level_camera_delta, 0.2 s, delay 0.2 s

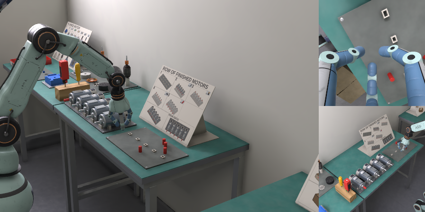R -165 826 1889, 7 97 22, 94 1 -35, 28, tips 0 -22 146, 19 11 147, -19 12 146. Base. Camera 1722, 0 36 93, 100 0 0

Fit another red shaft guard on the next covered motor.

R564516431473501517501t500500500i500500500m500500500 B500500500
